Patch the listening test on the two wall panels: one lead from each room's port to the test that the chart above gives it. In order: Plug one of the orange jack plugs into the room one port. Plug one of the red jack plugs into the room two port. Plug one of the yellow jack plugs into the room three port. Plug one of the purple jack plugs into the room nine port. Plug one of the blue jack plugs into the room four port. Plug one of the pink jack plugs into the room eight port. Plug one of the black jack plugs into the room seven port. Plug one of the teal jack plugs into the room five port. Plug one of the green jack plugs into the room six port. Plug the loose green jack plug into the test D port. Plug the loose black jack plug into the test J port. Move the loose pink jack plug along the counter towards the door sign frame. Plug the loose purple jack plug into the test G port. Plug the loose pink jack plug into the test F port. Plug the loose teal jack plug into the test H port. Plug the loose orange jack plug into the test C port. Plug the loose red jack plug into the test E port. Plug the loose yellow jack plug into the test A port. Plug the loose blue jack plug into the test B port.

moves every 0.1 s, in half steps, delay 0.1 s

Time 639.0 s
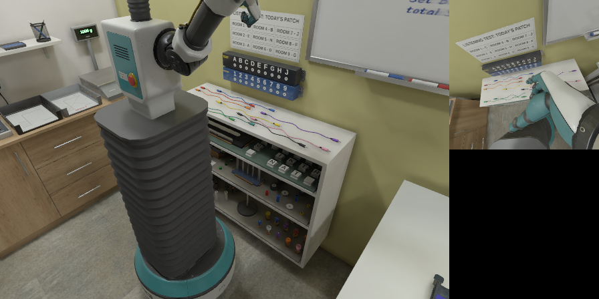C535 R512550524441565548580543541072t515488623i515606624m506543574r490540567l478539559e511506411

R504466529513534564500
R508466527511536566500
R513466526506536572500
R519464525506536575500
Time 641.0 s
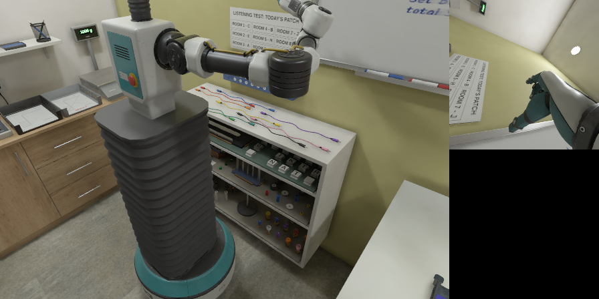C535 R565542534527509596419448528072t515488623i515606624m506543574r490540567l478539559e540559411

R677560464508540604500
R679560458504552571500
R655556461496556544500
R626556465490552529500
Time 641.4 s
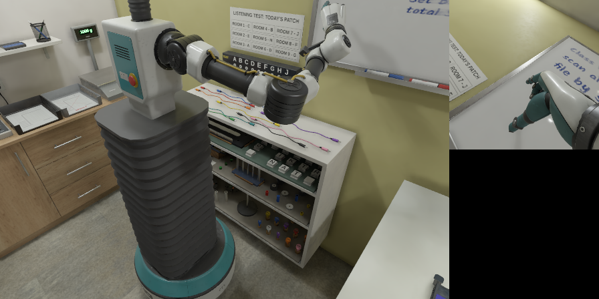C535 R601556525543528586480410539072t515488623i515606624m506543574r490540567l478539559e539577412

R601562472485544524500
R582566477481536524500
R569568479479530523500
R560568478478524525500
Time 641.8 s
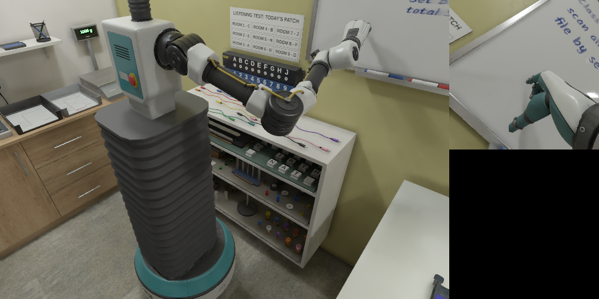C535 R623571518558547567512414550072t515488623i515606624m506543574r490540567l478539559e539589418

R554566475478520529500
R549560468478518531500
R555568465475518537500
R558564462477516537500i497498500
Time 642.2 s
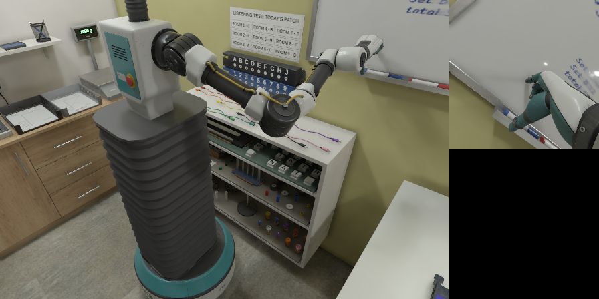C535 R632585509554567551536427558072t515488623i518606624m506543574r490540567l478539559e540594424

R554558459478514539500i496500500
R542548457480512540500i496504498
R524536455483510538500i497509497
R510528455487506537500i498511496
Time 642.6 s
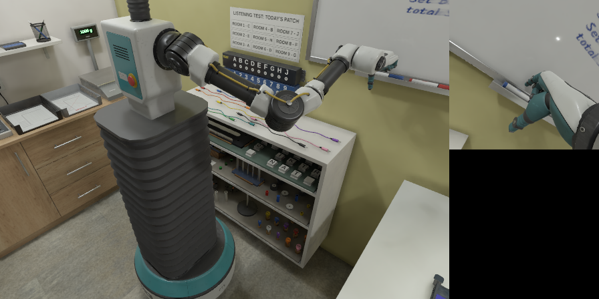C535 R641598500536585539558447562068t515488623i514599625m506543574r490540567l478539559e543594430

R500520458489504535500i499509497
R491514462491500533500i501502500
R484516468494498531500i502497502
R480516473496496528500i502493503
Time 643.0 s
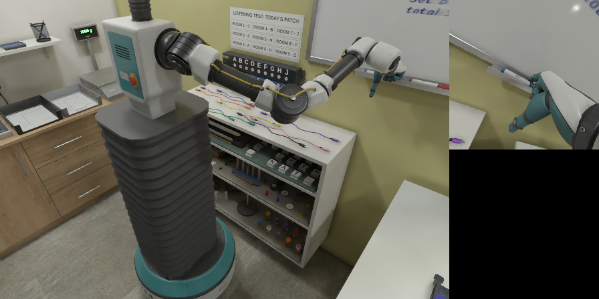C535 R641603491513593533569467564075t515488623i514613621m506543574r490540567l478539559e546591434

R477516475496494528500i500488505
R473518474496492528500i499481508
R469520476496492526500i499474511
R465522475497492524500i499467515
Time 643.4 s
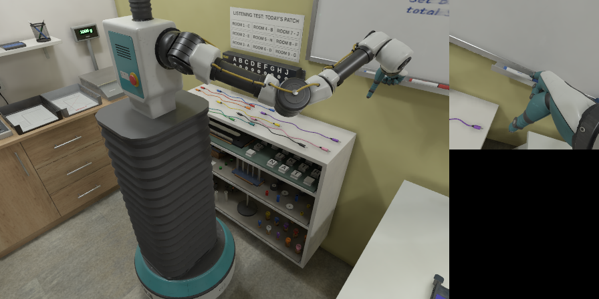C535 R637604489496594534571479567083t515488623i516628612m506543574r490540567l478539559e548587437

R461520474495490524500i500459518
R459518474495490522500i501449522
R463518477495492520500
R467518479496492518500i498446526
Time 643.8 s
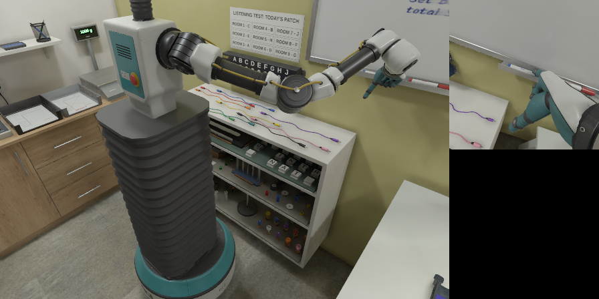C535 R633604486482592535569486571089t515488623i518640601m506543574r490540567l478539559e549585437

R468518481496492516500i497443529
R474522486494492515500i497443528
R483526494490494515500i496446521
R493508505495496509500i499493502
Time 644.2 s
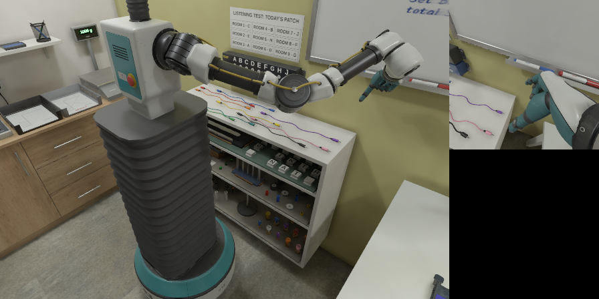C535 R627606482473590535566491574065t515488623i515592628m506543574r490540567l478539559e549584437

Ri500517496
Ri500520495
R490494499
Ri500505499
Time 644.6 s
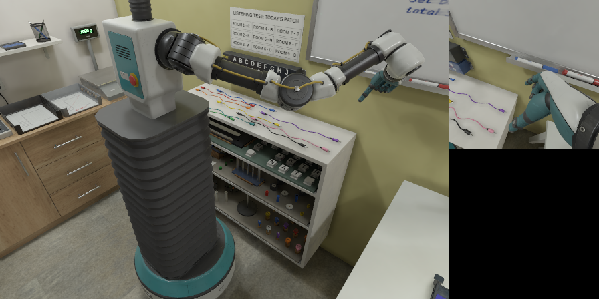C535 R627607483470590533566495575070t515488623i515603624m506543574r490540567l478539559e550584439

hold
hold
hold
R494494501
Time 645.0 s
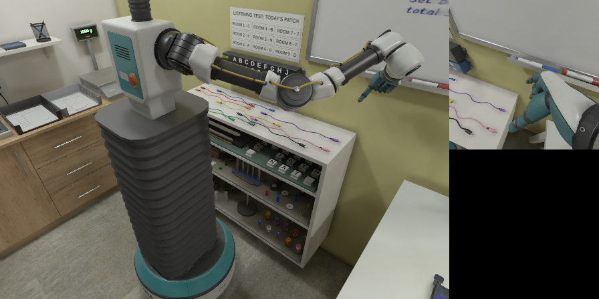C535 R627607483470590532566495575072t515488623i515606624m506543574r490540567l478539559e550584439

R492494501
hold
hold
hold
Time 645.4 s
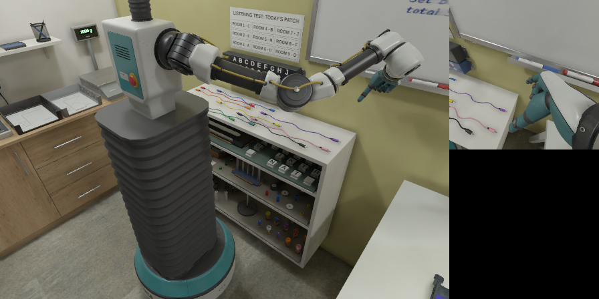C535 R627606483470590532566495575072t515488623i515606624m506543574r490540567l478539559e549584438

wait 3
B499505500
B498514500
R490492503 B496524499
B494534499
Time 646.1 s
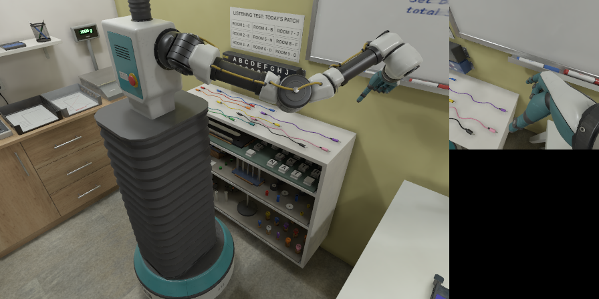C535 R626607484470589533566495575072t515488623i515606624m506543574r490540567l478539559e547584440

B492543499
B491550499
B490555498
B490558498
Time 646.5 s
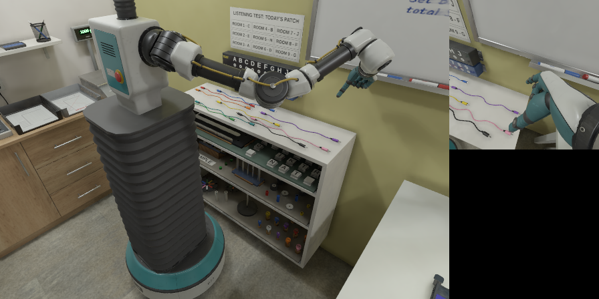C535 R609606493470590532566495575072t515488623i515606624m506543574r490540567l478539559e531584448

B489561498
B489561499
B489559499
B490556498
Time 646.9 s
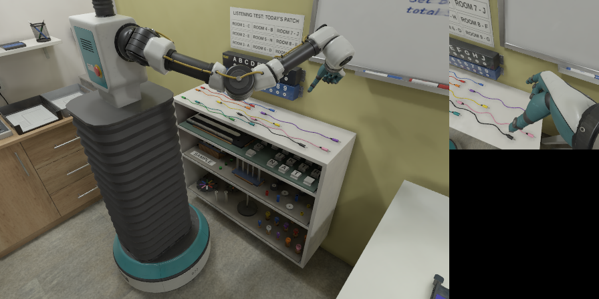C535 R586606506470590533566495575072t515488623i515606624m506543574r490540567l478539559e508584462

B491550498
B493544499
B494535499
B495526499
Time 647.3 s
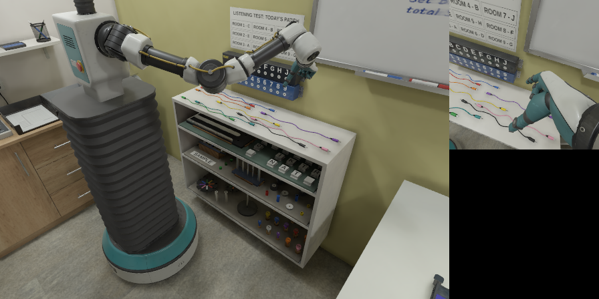C535 R565606517471590533567495574072t515488623i515606624m506543574r490540567l478539559e488584474

B497516500
hold
hold
hold
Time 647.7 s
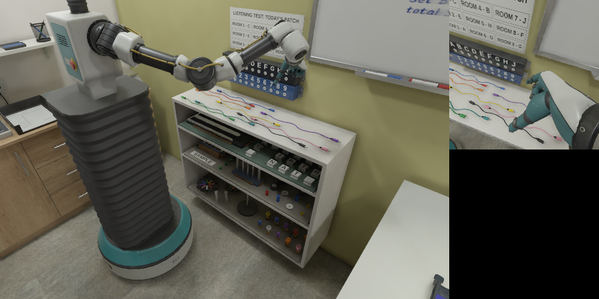C535 R559606521471590533567495574072t515488623i515606624m506543574r490540567l478539559e482584478

hold
hold
R489492505
hold
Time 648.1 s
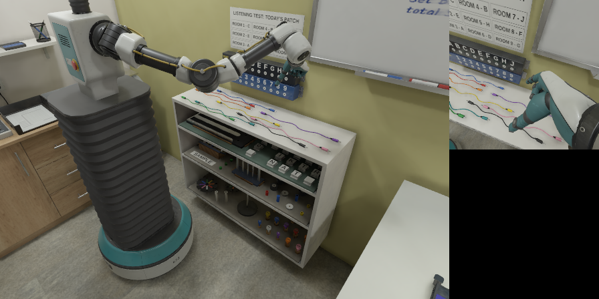C535 R560606521470590533567495574072t515488623i515606624m506543574r490540567l478539559e482584477

hold
hold
hold
hold
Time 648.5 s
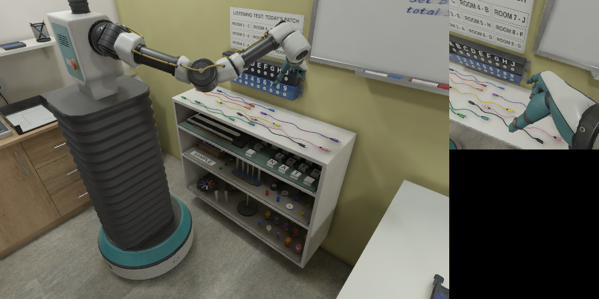C535 R560606521470590533567495574072t515488623i515606624m506543574r490540567l478539559e482584477

hold
hold
hold
hold
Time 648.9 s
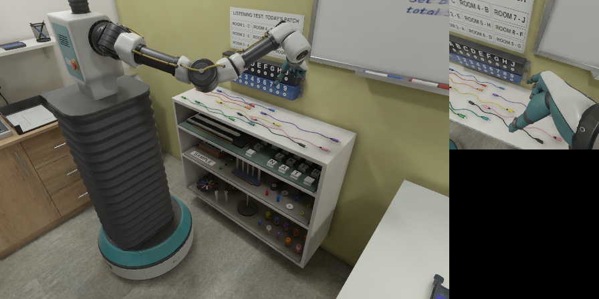C535 R560606521470590533567495574072t515488623i515606624m506543574r490540567l478539559e482584477

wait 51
R494510517495498495500t500510501i500484501
R493524537487496490500t500511501i500482498
R491532551486494486500t500513500i500486494
R488536555484494484500t500511495i501487483
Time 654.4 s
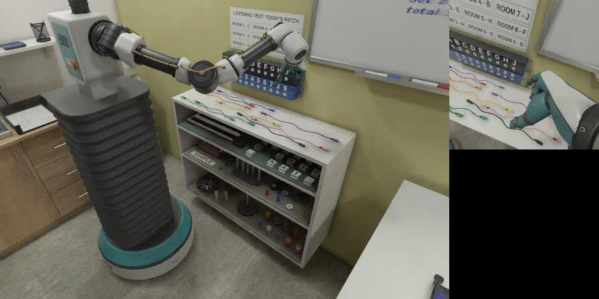C535 R560609524473592528565496576056t515496624i515591624m506543574r490540567l478539559e482587479

R486540555484494484500t500512489i501489486
R486540555484494482500t501512484i501490491
R484540554485494480500t501511487i501491498
R483538552487496480500t501512493i501488500
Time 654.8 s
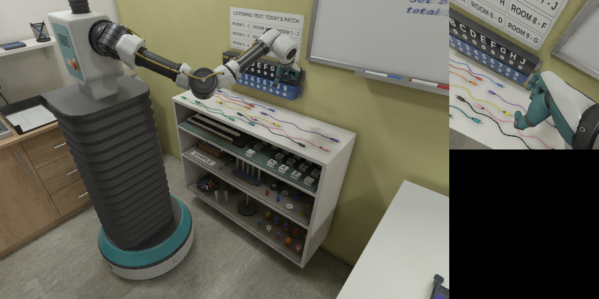C535 R558619536484597516561497579032t516512613i516575608m506543574r490540567l478539559e479596485

R479540552489496480500t501510498i501495500
R477542551489494480500t501510499i501495500
R475542549487494478500
R471542549489496478500t499499500i500496499r500500499
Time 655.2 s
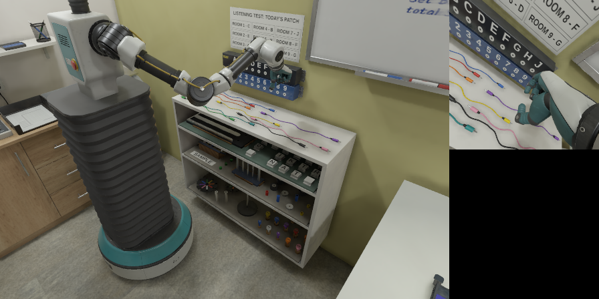C535 R555628547498600506558496582014t517526607i518566608m506543574r490540567l478539559e475606491

R469542546489496478500t500504497i502490495m500500498r500500497l501500498
R467542546489496478500t500502500i499500500m500500501r500500499l501500500
R466540544491496477500t501502499i500499500m500500501
R462542543491496477500t500500501i499505502r500500501l500500501
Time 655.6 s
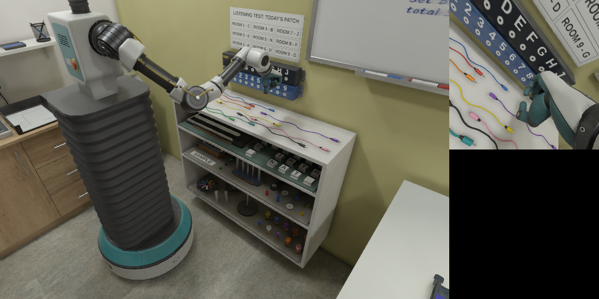C535 R550638557514599498554494584005t517531605i519559605m506543573r490540565l479539558e467617498

R460542541491496477500t500500501
R458542541491496477500
R456542540491496477500
R456540540491496477500
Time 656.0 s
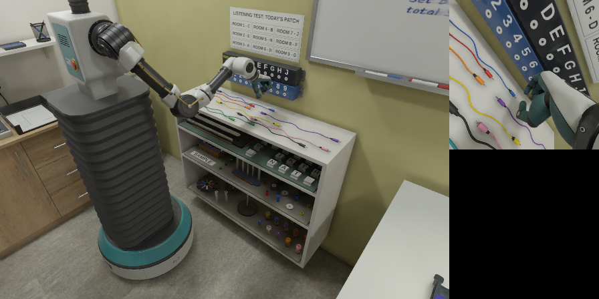C535 R542648566531595492550491586007t517531606i518563607m506543574r490540566l479539559e455628505

R456538540491496479500
R456538540489496478500
R456538542489496476500
R456536542489494478500
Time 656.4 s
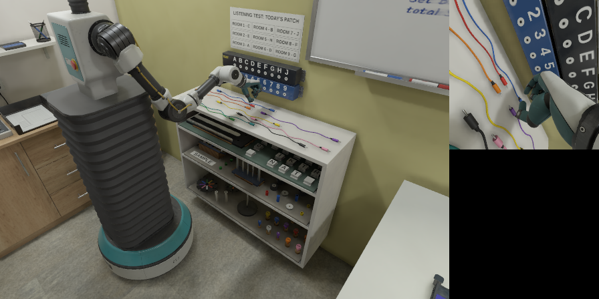C535 R534657574547587487545489588008t517531606i518563607m506543574r490540566l479539559e440635514

R467532532492496485500
R479528519493498489500
R489520509497498494500
R494512501
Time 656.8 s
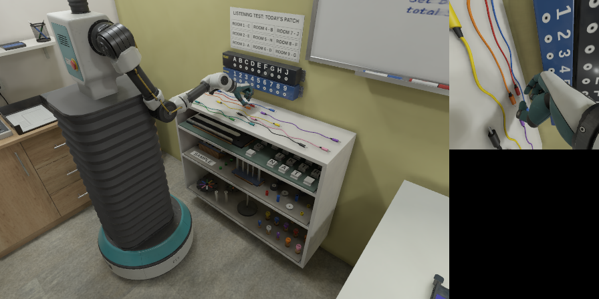C535 R528665581558580483541490590008t517531606i518563607m506543574r490540566l479539559e429638520

hold
R498498500
hold
hold
R500508500
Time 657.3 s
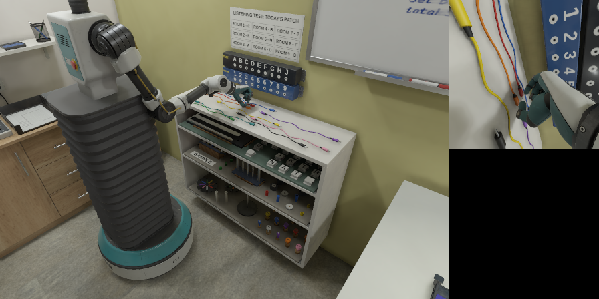C535 R527667582559579483541489591008t517531606i518563607m506543574r490540566l479539559e429639520

R500518498500502502500
R500520498
R500516500
R498510500
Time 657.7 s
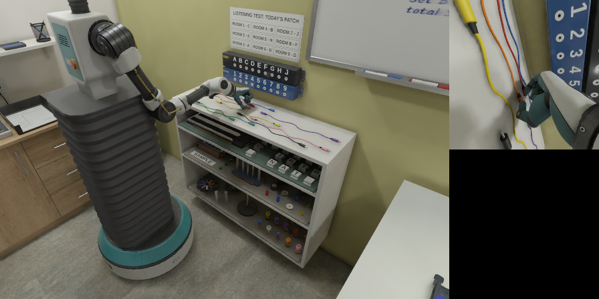C535 R528670581558580482542490590008t517531606i518563607m506543574r490540566l479539559e429638520

R496504499
hold
R498500500
R498500500t500505500i500496500
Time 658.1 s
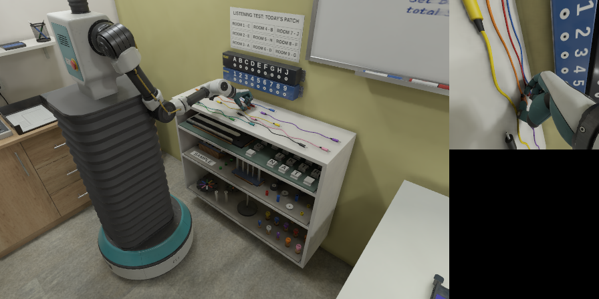C535 R528672581558580482542490590007t517531606i518563607m506543574r490540566l479539559e429639520

Rt501505500
Ri500495500
Ri500495500
Rt501499500i500500501
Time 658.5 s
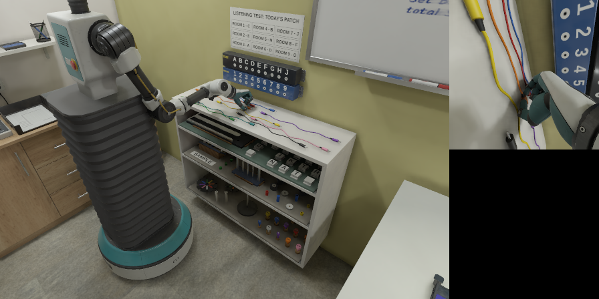C535 R528672581558580482542490590002t516534606i518560608m506543574r490540566l479539559e429639520

Rt501502498i500497498m500500499
Rt502506497i502493496m500500497r500500497l500500497
Rt502509496i502490495
Rm500500497r500500497l501500497
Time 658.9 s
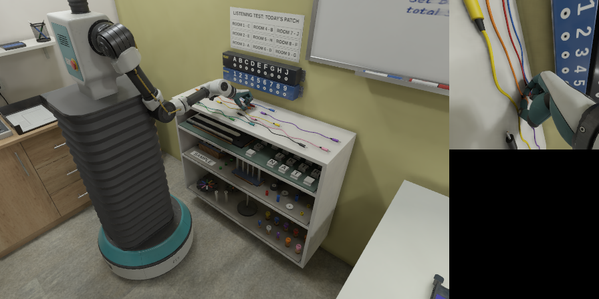C535 R528672581558580482542490590001t517535606i519558607m506543573r490540565l479539558e429639520

Rm500500497r500500497l501501498
Rm500500497r500500497l501501498
Rt502509496m500500497r500500497l500500498
Rm500500497r500500497l500500498
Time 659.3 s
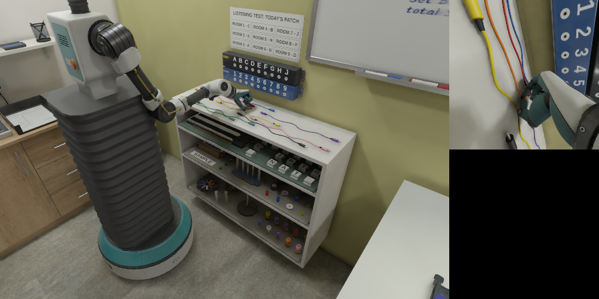C535 R528672581558580482542490590001t517535606i519557607m506543569r490540561l479540555e429639520

hold
R498498500500498500500m500500497r500501498l500501498
R498492500500492500500t502508496i501492496
R496486497498484498500t502507497i501493497m500501498
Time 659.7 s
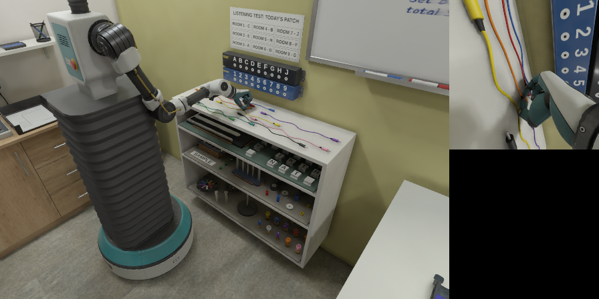C535 R528672581558580483541490591001t517535606i519557607m506543565r491540558l479540553e429639520

R497484495500476498500t501505498i501495498r499501499l500501499
R495490495500470500500t500503499i500497499m500501500r499502500l500501500
R496498497500472500500m500500501l500500501
R496506497500480500500m500500502r500501501
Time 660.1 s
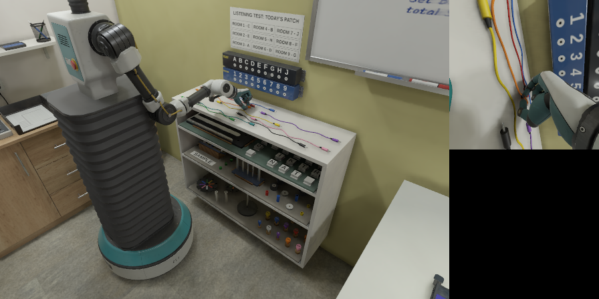C535 R527670581560580492526490596001t517534607i518557608m506544563r490541557l478542551e431639515

R496506499500490500500t500501499i500500499m500500504r500500502l501499502
Rt501498500i500504500m500498504l500499502
Rt500496501i499506500m500500505r500500505l501498505
Rt500496501i499505500m500500504r500499504l500499504
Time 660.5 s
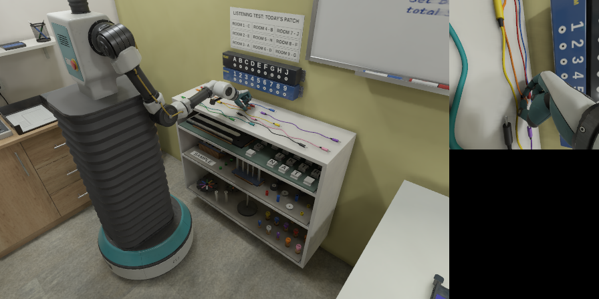C535 R527672581560580498516490598002t517534606i518559608m506543567r490542559l478541554e432639512

R498496500t500496500m500501506l500500503
Ri500501500m500499503r500500502l500500502
R498488500m500500502r500500502
R498480500t501499500r500500502
